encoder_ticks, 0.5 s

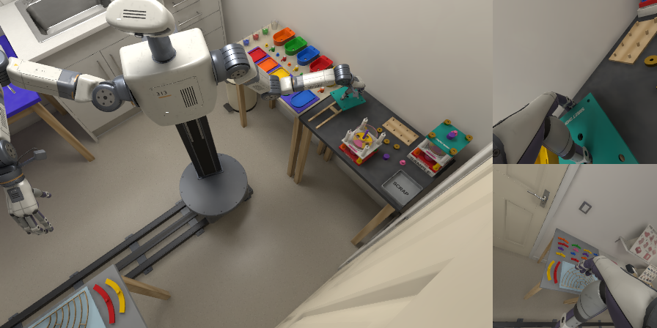R joints 41 123 -41 119 109 -46 8, 390 -487 405, 0 0 -100, 100 0 0, 96, tips 15 -12 123, 21 106 124, 4 106 125, -13 107 122, -28 104 102. L joints -16 26 78 82 3 -70 21, 61 802 66, -11 0 -99, 8 -100 -1, 84, tips 15 3 125, 24 -97 127, 6 -95 125, -10 -42 56, -22 -42 51. Torso joints 791. Base. Camera 891 60 1276, -46 9 -88, 30 95 -6
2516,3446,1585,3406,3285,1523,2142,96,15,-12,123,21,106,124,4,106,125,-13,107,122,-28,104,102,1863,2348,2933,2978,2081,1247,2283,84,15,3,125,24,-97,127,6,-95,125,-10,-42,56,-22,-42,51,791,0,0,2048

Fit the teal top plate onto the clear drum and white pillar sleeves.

2517,3446,1585,3406,3285,1523,2142,96,15,-12,123,21,106,124,4,106,125,-13,107,122,-28,104,102,1791,2353,2936,3049,2285,1245,2076,69,15,-7,127,24,-96,128,6,-85,125,-10,-42,57,-22,-42,51,791,0,0,2048
